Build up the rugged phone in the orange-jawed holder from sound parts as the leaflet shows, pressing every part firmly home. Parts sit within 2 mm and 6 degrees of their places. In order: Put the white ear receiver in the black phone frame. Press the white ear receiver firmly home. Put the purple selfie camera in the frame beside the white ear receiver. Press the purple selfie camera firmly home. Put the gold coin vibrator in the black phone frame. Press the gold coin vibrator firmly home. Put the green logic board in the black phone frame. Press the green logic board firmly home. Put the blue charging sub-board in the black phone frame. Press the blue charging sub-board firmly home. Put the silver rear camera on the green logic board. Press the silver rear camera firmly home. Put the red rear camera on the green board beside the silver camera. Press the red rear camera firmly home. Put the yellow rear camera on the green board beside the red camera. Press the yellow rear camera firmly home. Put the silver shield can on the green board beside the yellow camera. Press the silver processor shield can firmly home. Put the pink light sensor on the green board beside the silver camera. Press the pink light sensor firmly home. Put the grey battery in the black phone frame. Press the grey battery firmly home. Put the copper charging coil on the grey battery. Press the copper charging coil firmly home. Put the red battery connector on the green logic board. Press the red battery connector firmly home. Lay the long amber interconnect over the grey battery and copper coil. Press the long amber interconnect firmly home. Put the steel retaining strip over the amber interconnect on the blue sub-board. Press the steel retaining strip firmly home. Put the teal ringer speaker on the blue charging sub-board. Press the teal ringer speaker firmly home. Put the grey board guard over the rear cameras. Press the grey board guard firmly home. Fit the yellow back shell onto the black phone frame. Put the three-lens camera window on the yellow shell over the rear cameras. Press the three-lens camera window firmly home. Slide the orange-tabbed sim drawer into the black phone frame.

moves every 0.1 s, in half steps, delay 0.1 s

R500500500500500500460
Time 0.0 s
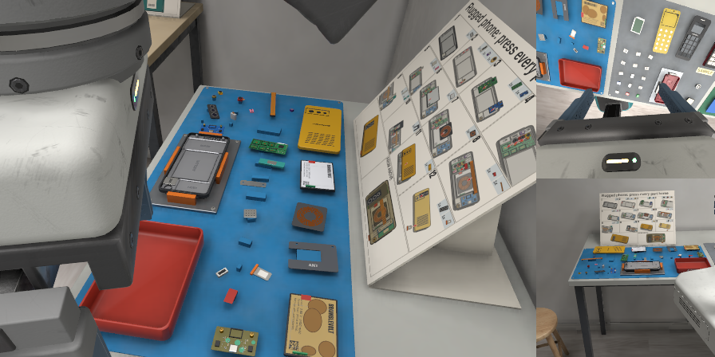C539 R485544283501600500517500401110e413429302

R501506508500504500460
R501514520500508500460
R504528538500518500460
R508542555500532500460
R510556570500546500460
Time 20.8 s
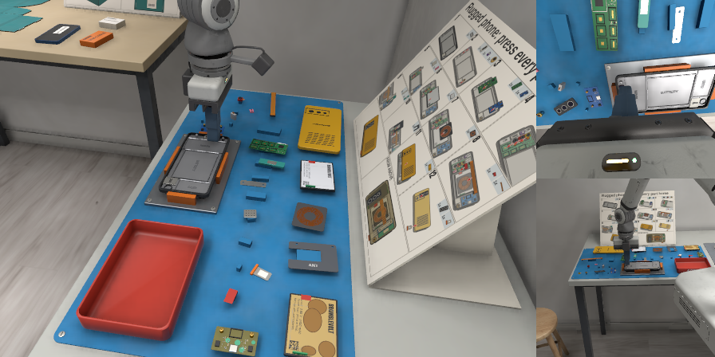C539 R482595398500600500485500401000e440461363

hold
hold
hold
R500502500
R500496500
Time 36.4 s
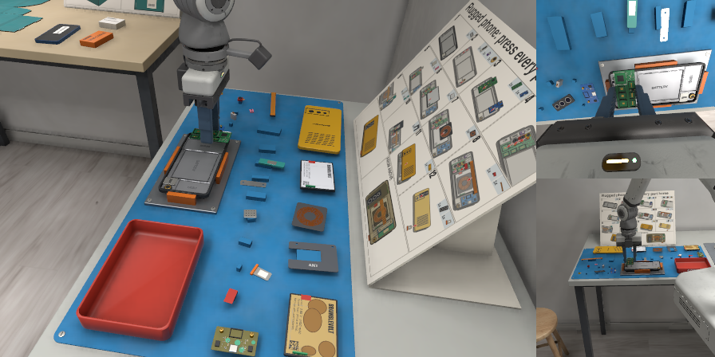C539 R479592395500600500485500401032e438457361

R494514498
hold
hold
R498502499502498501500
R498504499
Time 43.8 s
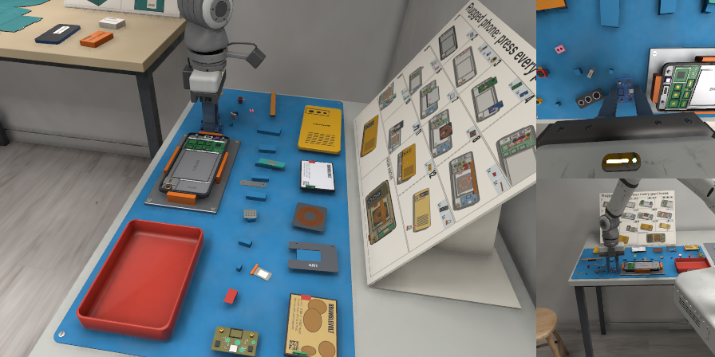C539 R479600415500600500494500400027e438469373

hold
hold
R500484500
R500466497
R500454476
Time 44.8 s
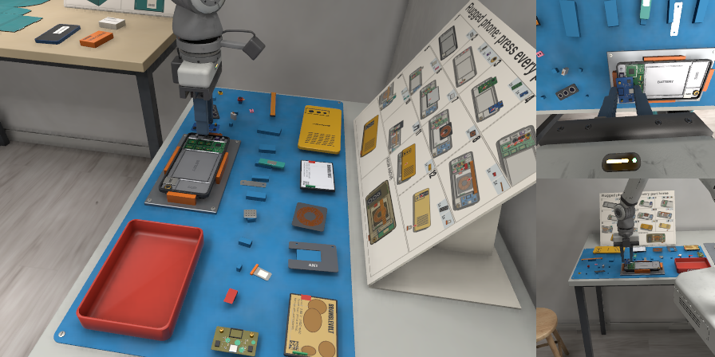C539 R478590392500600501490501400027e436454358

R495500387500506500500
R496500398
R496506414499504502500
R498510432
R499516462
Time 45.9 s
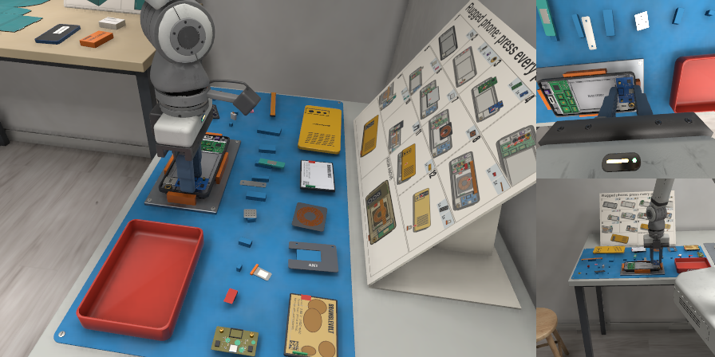C539 R477594365500600500486500401027e441451346

R501502498
R501504498
R500504500
R499504502
hold
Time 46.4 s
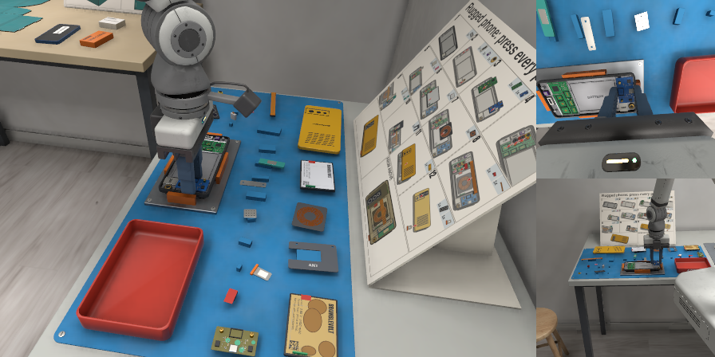C539 R477595365500600500486500401027e442452346

hold
R501500498500500500504
hold
R500500500
hold
hold
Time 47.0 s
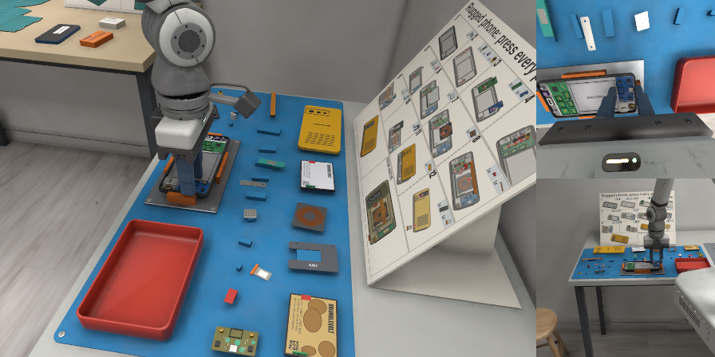C539 R477595365500600500486500401031e442452346

R500496500
R500494500
hold
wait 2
R500498500500500500469
hold
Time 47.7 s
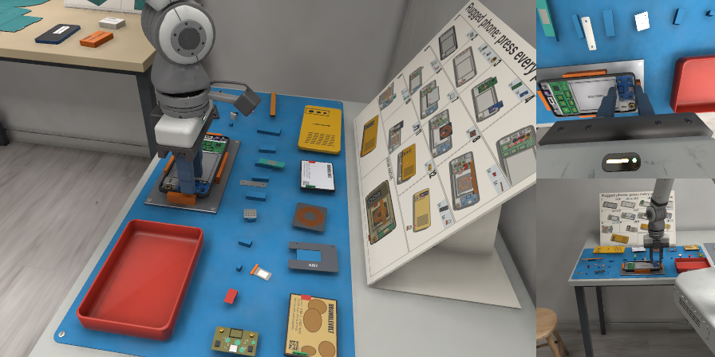C539 R477594365500600500486500401028e441452346

hold
hold
hold
hold
R498502499
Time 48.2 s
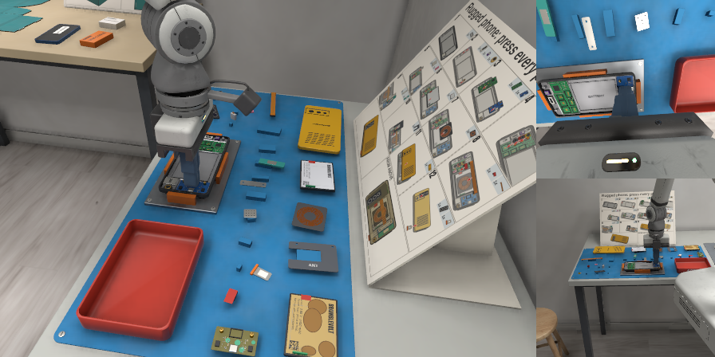C539 R477594365500600500486500401000e441452346

R498504496
R498504496
R500504497
R500506500
hold
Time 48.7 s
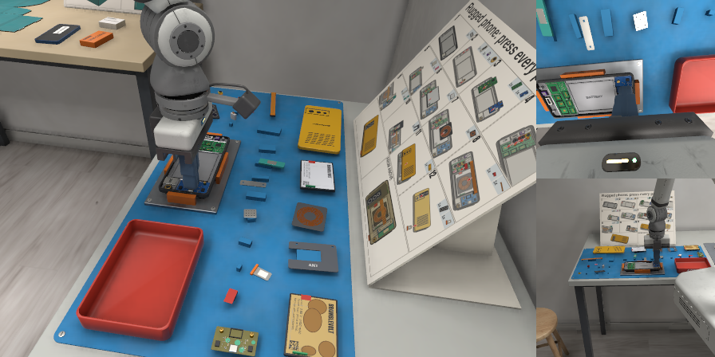C539 R477595365500600500486500401000e442452346

R499502502
R497502503
hold
R500502500
R503502497
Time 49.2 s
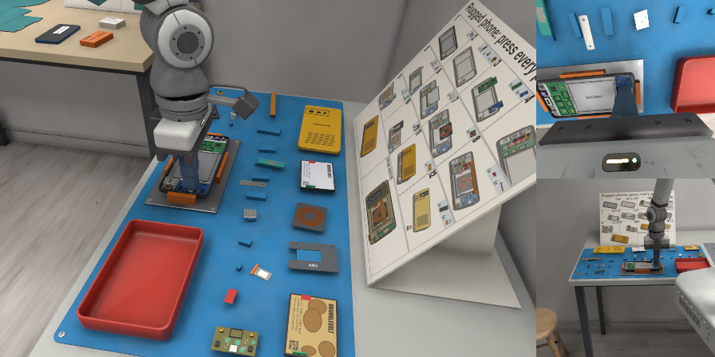C539 R477595365500600500486500401000e442452346

R504502495
hold
R500506500
R499508502
R499508502
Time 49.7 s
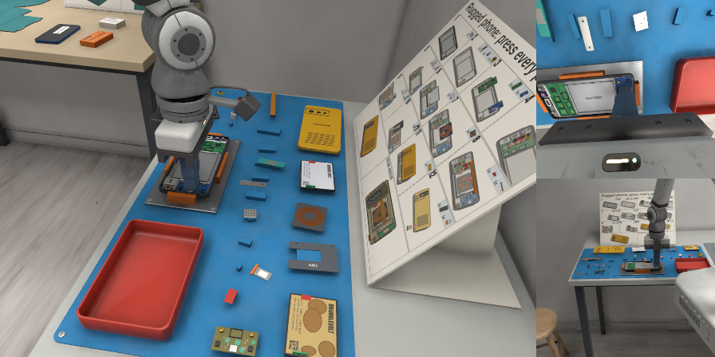C539 R477596365500600500486500401000e442453346

hold
hold
R499502502
R499494502
R499480502
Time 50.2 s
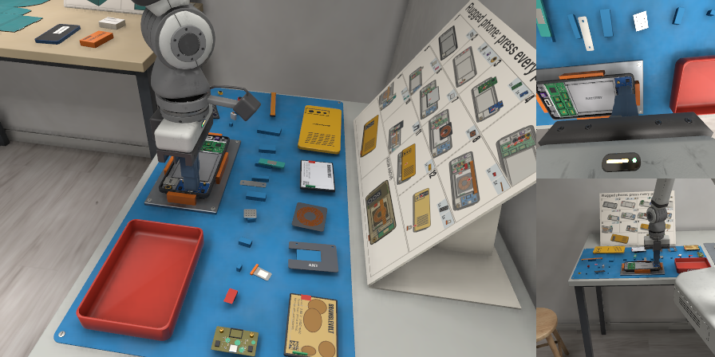C539 R477595365500600500486500401000e442452346

R500468506500498500522
R506468532496488505500
R513476564492476509500
R518486595487460515500
R520494611484450521500
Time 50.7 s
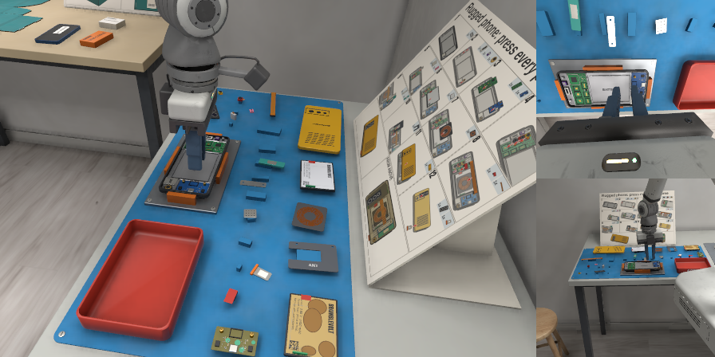C539 R479589377494600494504494400022e439453352

R522498618483444525500
R523500619486442528500
R522500618489444530500
R520500616491446532500
R521502609492450530500
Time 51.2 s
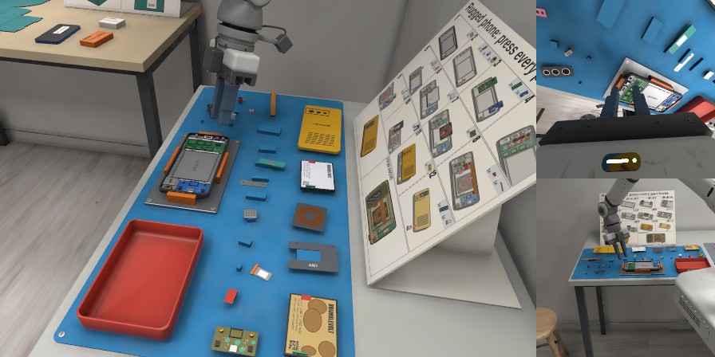C539 R485588409477594474555490417022e444477373

R519506597495458530500
R513514573497470524500
R509522550498480514500
R505526528500490506500
R502526510
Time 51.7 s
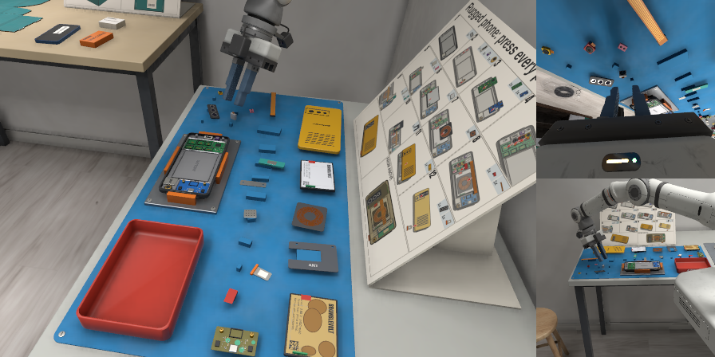C539 R488593427469588464576500435022e447508384

R501516498
hold
R500500500
hold
hold
R500504500
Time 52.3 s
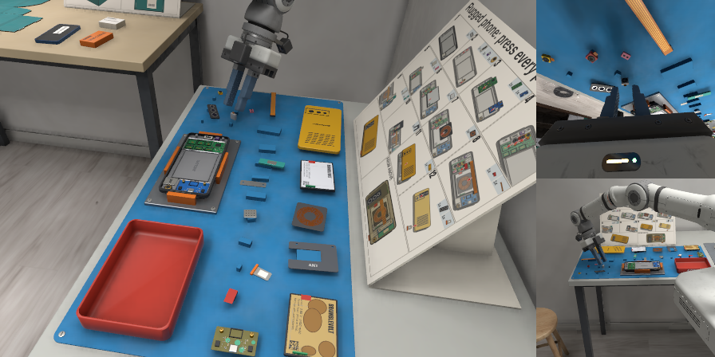C539 R488594426469588464575500434022e447509384

R500508500
R500512500499498502500
R502510501
R500512503500498500500
R500510500
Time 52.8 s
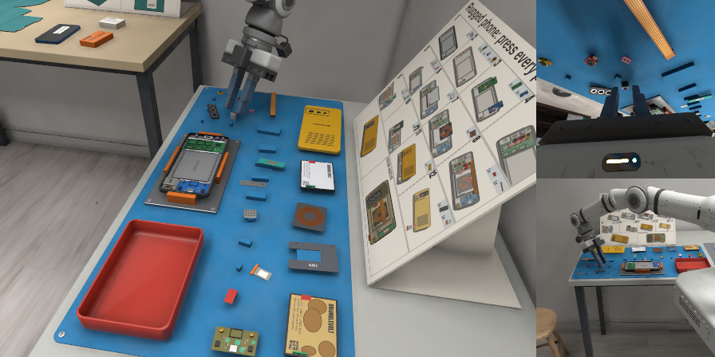C539 R489597427469588463576500435022e447513385

R500508500500498500500
R500504500
R500504500
R500502500
R500502500
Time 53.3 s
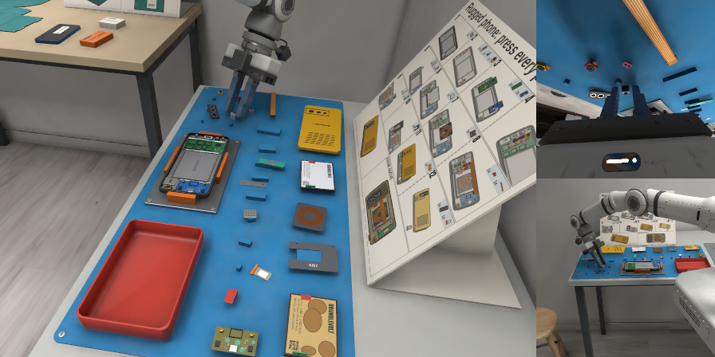C539 R489599427469588463577500436022e447514385

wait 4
R500500500500500500497
hold
hold
hold
R498500499500500500497
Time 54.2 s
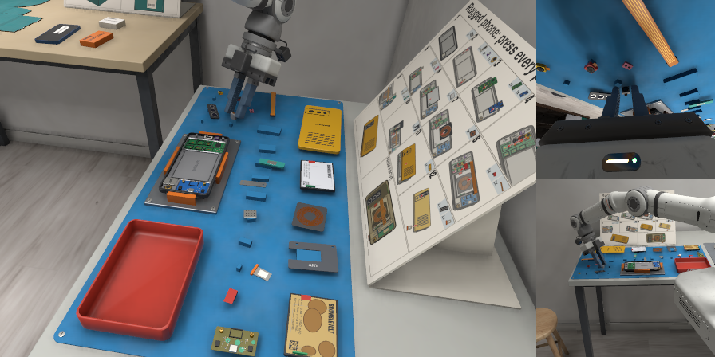C539 R489599427469588463577500436019e447514385

hold
R500498500500500500497
hold
R500500500500500500497
hold
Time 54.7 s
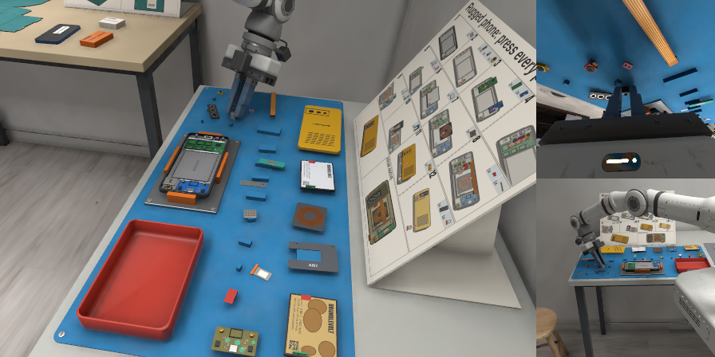C539 R489599427469588463577500436013e447514385

R500498500503500500500
R501490498508496499500
R504480498517490499497
R507484498537478498500
R508492499556466496500
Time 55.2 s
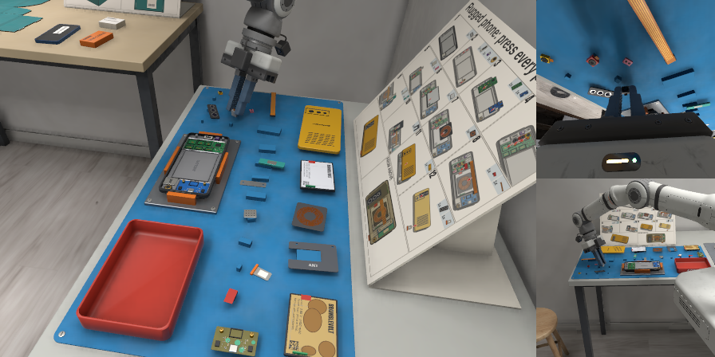C539 R490597427474594478584511446013e448501382

R508496497565460493500
R510498498567458487500
R510498501564460482500
R508498499561460479500
R508500499554464478500
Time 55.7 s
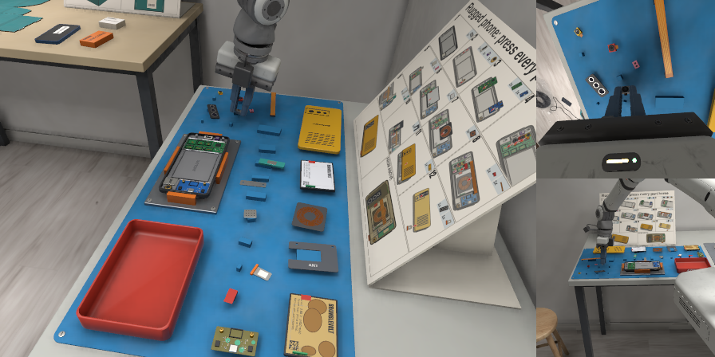C539 R492596426486596523598517486012e448476369

R508502499547468477500
R508504499541474477500
R506508500529482483500
R504512501515490489500
R502510501507494495500
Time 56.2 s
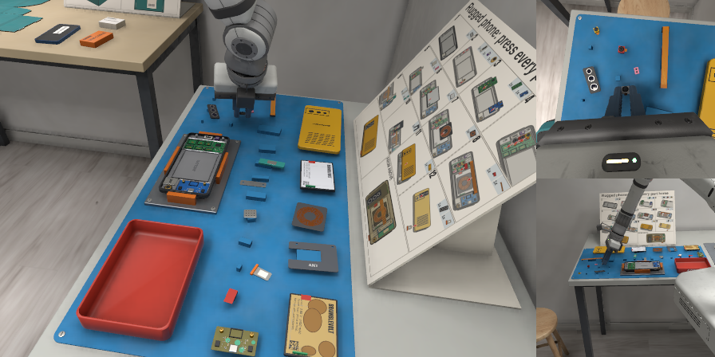C539 R494598426495587549600500510012e450474363

hold
hold
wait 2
R500500500
R500502500
R500504500
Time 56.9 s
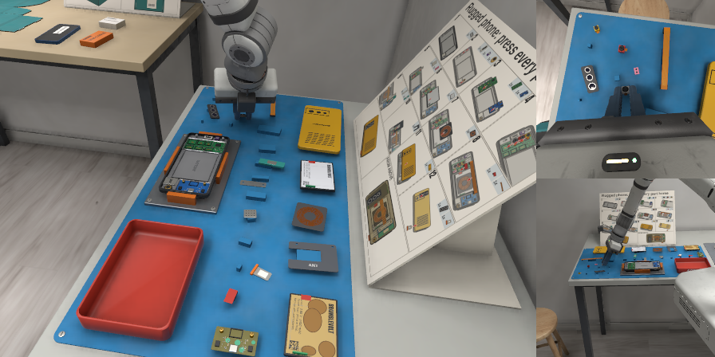C539 R494599426495587549599500510012e451474363

R500504500
R500504500
hold
R500500500
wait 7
R500498500501500498513
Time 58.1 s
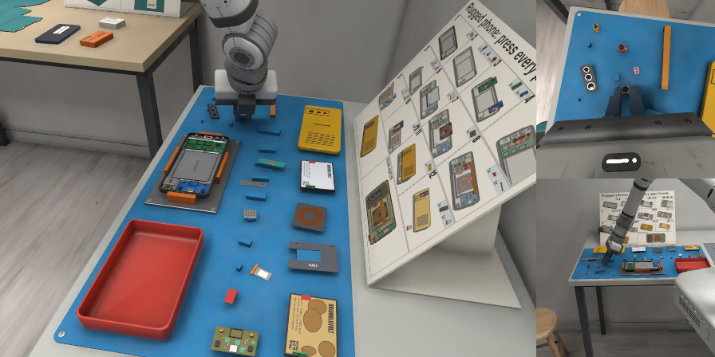C539 R494599426494587549599500510012e451475363

hold
hold
hold
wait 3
R500494500
R500488500
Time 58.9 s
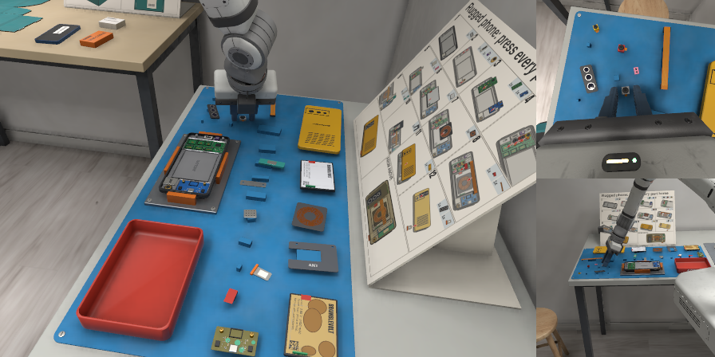C539 R494599426495587550599500510025e451474363

R500484500
R498484499497500500500
R497488500482500500500
R497492500466500497500
R500496503456500496500
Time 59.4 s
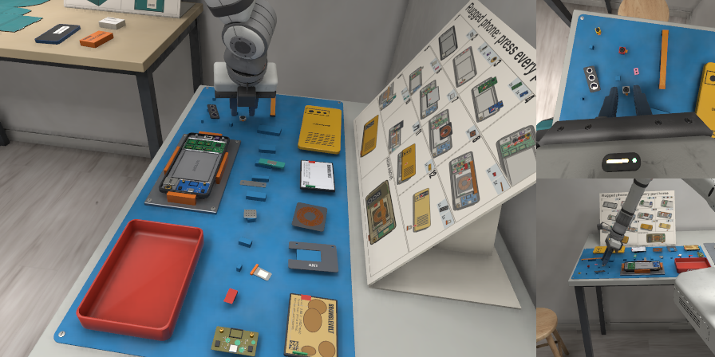C539 R494595426496592539599500511025e447472365

R502498501451500495500
R504500498450502493500
R503500497458502493500
R501500498470500495500
R501500498484500497500
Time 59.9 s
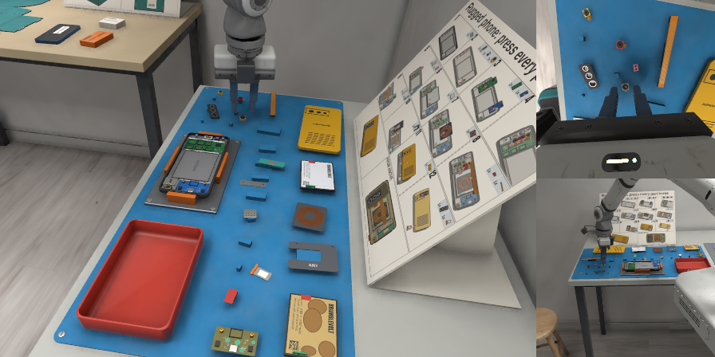C539 R494595426500600502599500510025e443477374

hold
hold
R497506500500498500497
R497514500
R499518502
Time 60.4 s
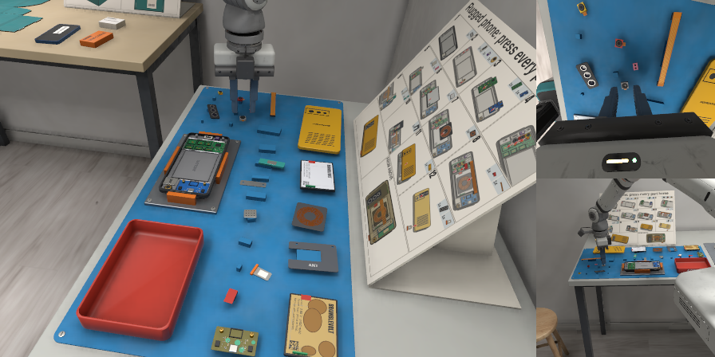C539 R494597426500600500599500511022e443478375

R500516500
R500512500
R500508500
R500506500
hold
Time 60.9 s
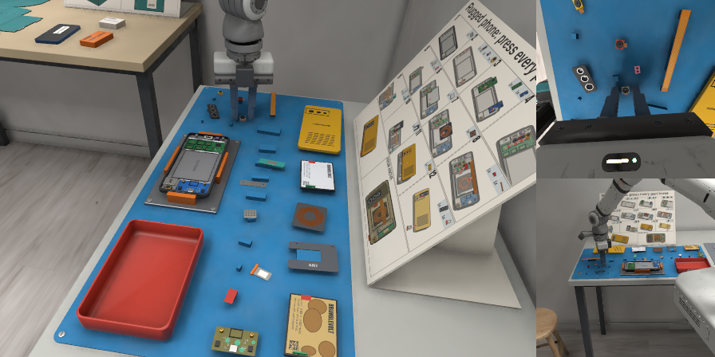C539 R494600426500600500599500511022e444480376

hold
hold
R500500500500500500496
hold
hold
R500500500500500500496
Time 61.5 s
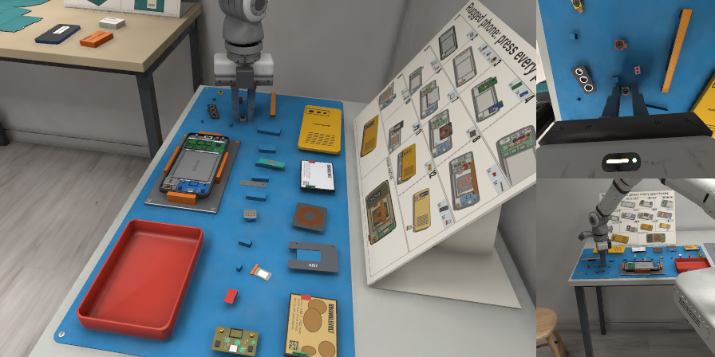C539 R494600426500600500599500511018e444481376

hold
R500500500500500500496
hold
R498498499500500500497
R498490499
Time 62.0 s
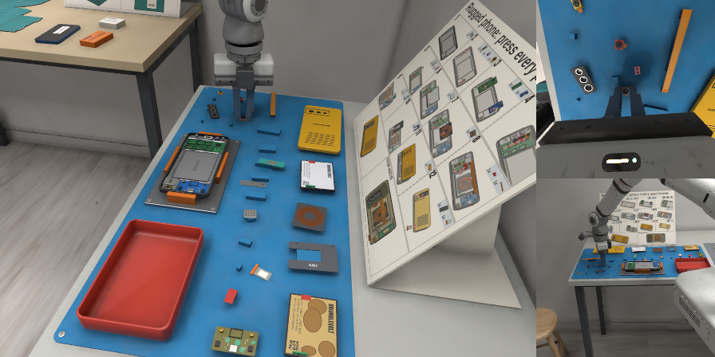C539 R494600426500600500599500511013e444481376

R500476500500500500497
R494460492500502500500
R481448473500506500500
R462454446500512500500
R442474420500518500500
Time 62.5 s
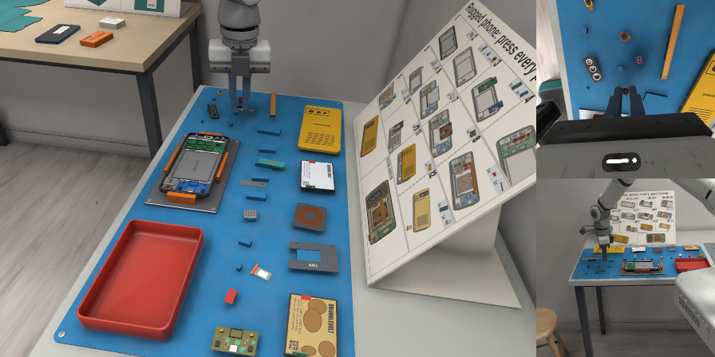C539 R490590420501600500600499506012e440470372

R433494409499522502500
R435500411499522502500
R444502421500520500500
R453506435500516500500
R469512457499510502500
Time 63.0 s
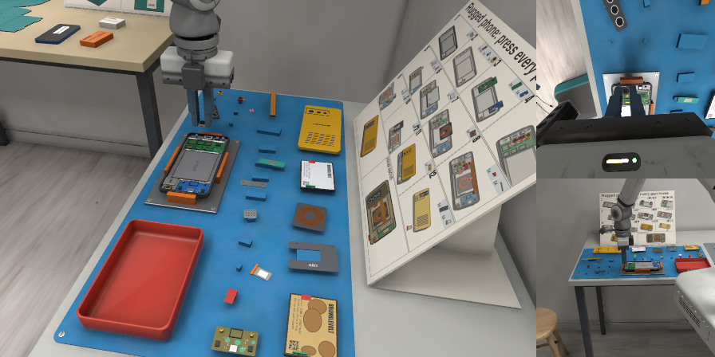C539 R474590399501600500599499488012e434455362

R486520480
R495520496
hold
R500502500
hold
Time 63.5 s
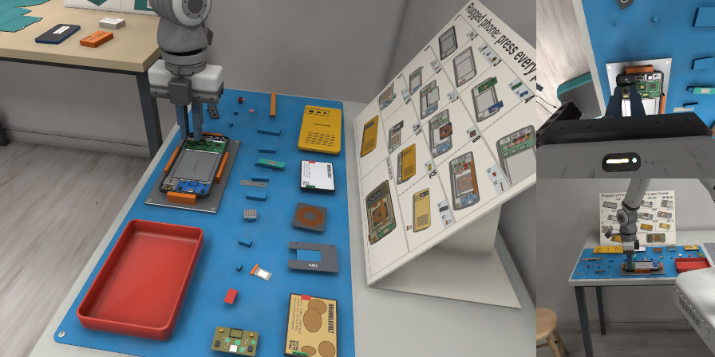C539 R472594396500600500599500486012e435456363

hold
R500500500
R500502500
R500504500500502500500
R500506500
hold
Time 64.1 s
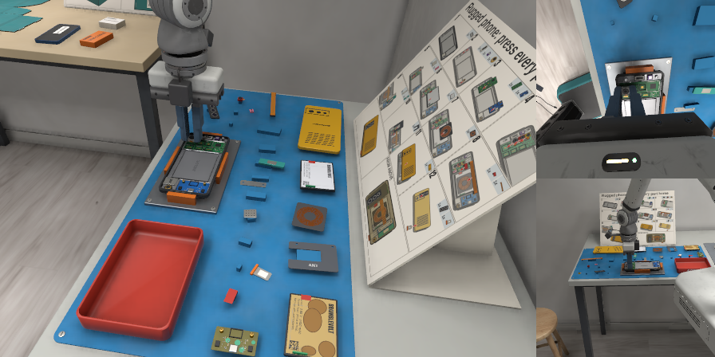C539 R472595396500600500599500485012e435457363

hold
hold
R500500500500500500505
hold
hold
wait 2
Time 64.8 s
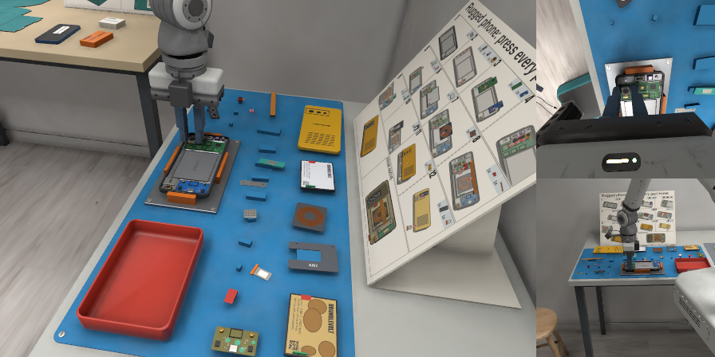C539 R472595396500600500599500485017e436457363

R498494499
R498490499
hold
hold
hold
R500498500500500500483
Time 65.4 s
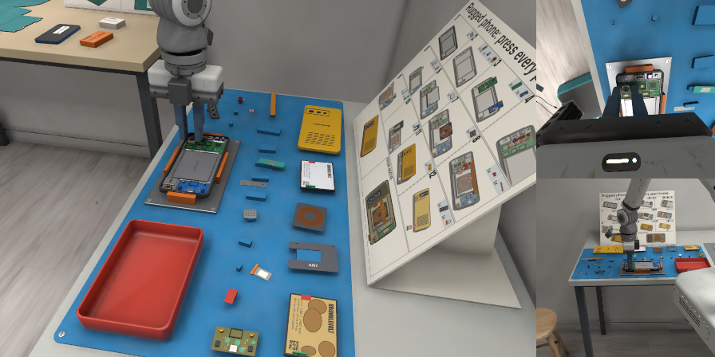C539 R472594396500600500599500485017e435456362

hold
hold
hold
R500500500
hold
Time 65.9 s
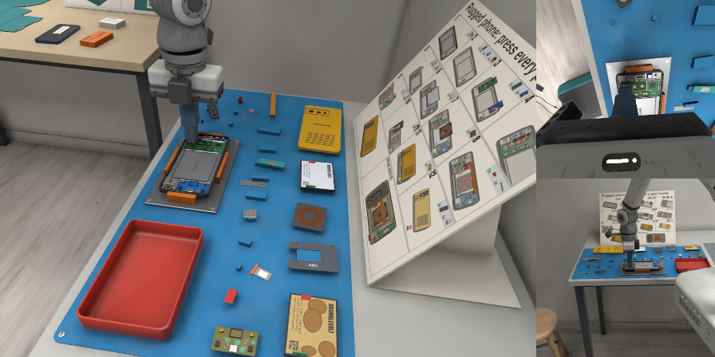C539 R472593396500600500599500485000e435456362

R502500501
R502500501500498500500
R502502501
R502504501
R502506501
R500506500
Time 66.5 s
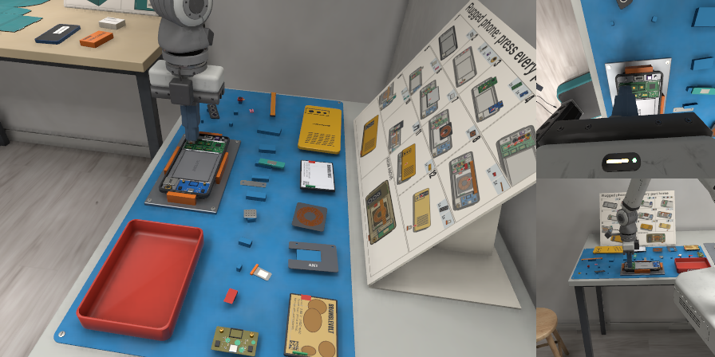C539 R473594396500600500599500486000e436457363

R500508500
R500512500
R500512500
hold
hold
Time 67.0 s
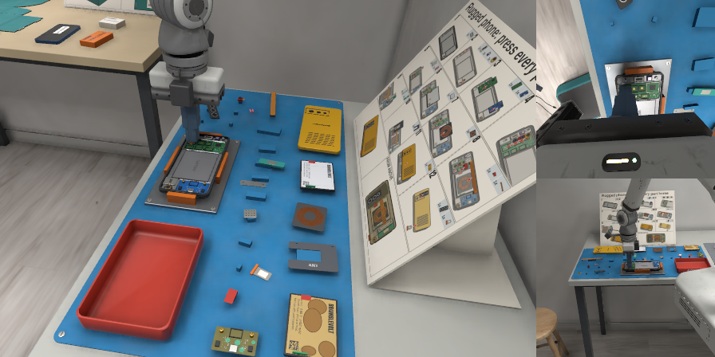C539 R473595396500600500599500486000e436457363

R500504500
R500496500
R500484503
R504472511501494498519
R515474534501472498500
R525486559500450500500
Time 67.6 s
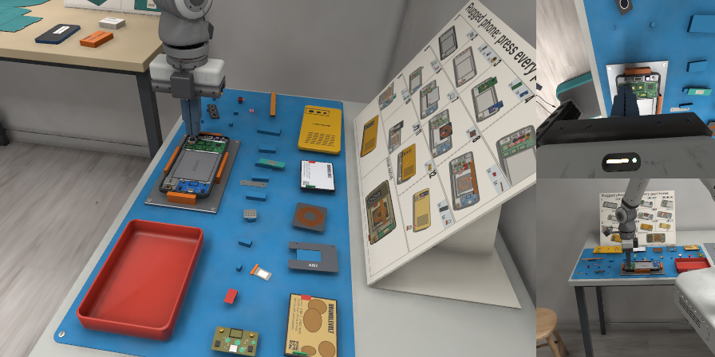C539 R474590400501600500600499495010e434456363

R529496576499434502500
R532498582502424501500
R532498584502420501500
R534498583500418500500
R532500582500418500500
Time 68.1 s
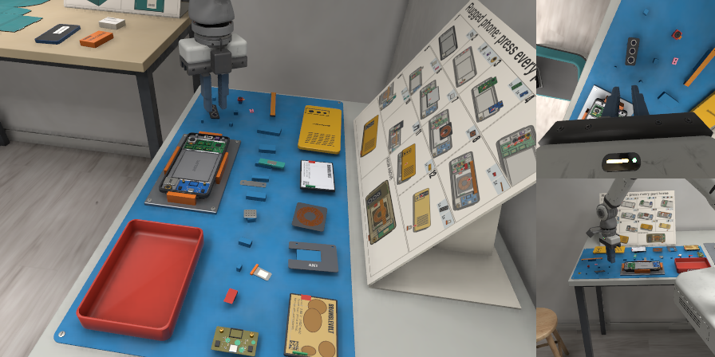C539 R483589421500600500580500560019e436466372

R531500580501420498500
R531502580503422500500
R531504577502426501500
R525514562500444500500
R517524544501462498500
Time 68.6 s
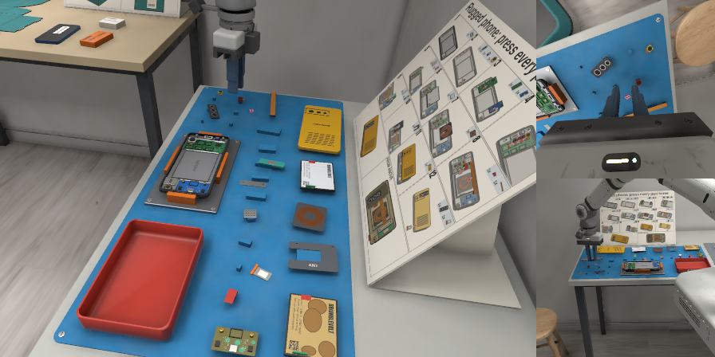C539 R490591441499600499526501597019e439483382

R509528524501480498500
R503524508
R500514500
hold
hold
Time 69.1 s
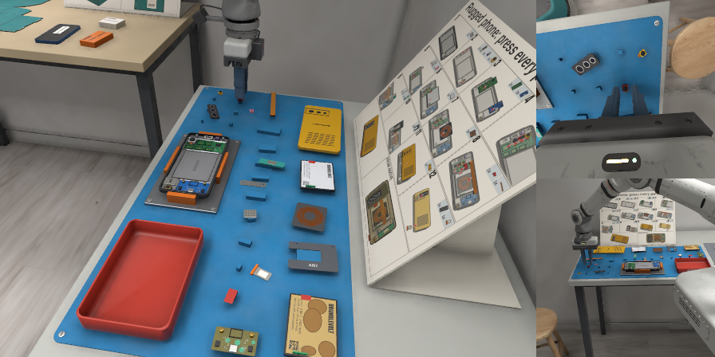C539 R492596444500600500517500598019e440488384

R500500500
hold
R500504500502496501500
R500506500502492501500
R500508500500494500500
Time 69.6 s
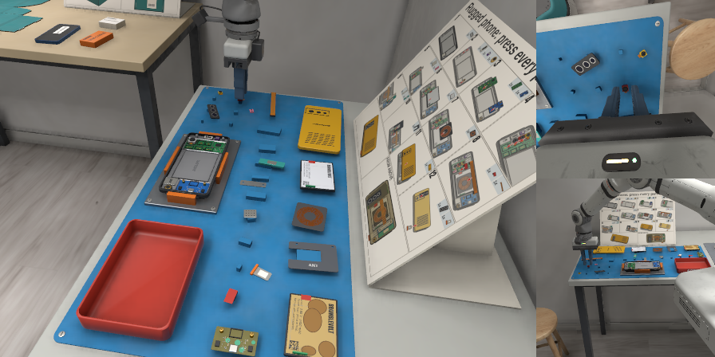C539 R492597444500600501515500599019e441489384

R499508502
R497508500
hold
hold
R500500500
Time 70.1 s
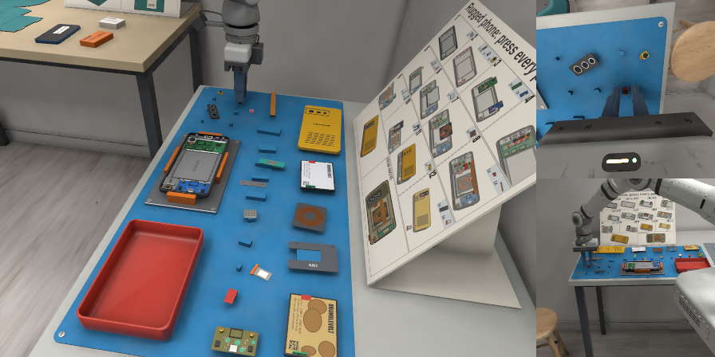C539 R491598444500600500514500599019e441490384

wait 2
R500500500500498500496
hold
R500500500500500500500
R500500500500500500496
hold
R498500499500500500497
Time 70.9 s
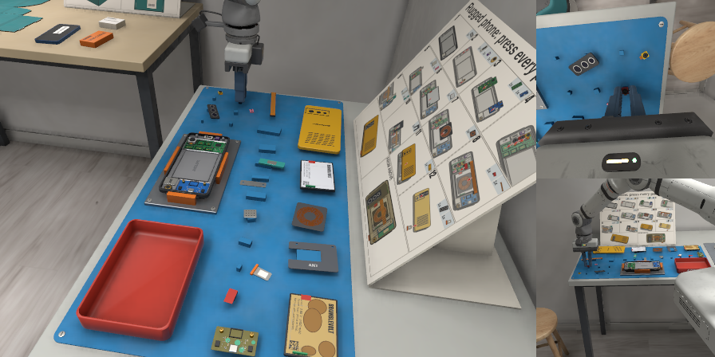C539 R492598444500600500513500599013e441490384

hold
R500498500500500500497
hold
hold
R500492500
R500476500
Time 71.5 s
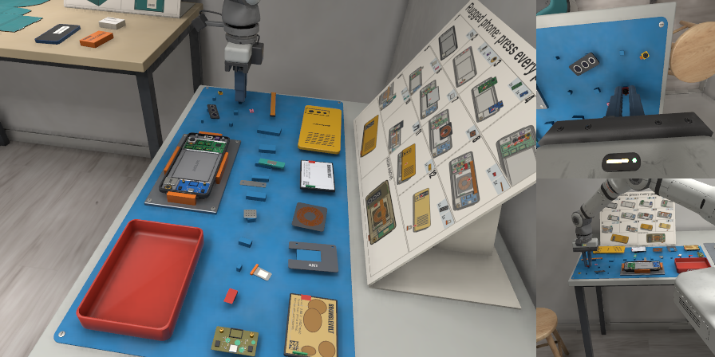C539 R491598444500600500513500599010e441489384

R495462485500512500500
R487458460500530500500
R480468438500550500500
R475484422500568500500
R475496417500580500500
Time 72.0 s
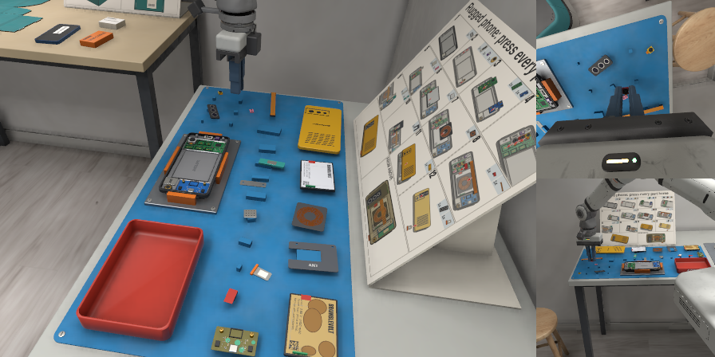C539 R488590433500600501546499589010e438474377

R473498415500582500500
R473498415499582502500
R473500418499582502500
R475502419497582500500
R475502419497580500500
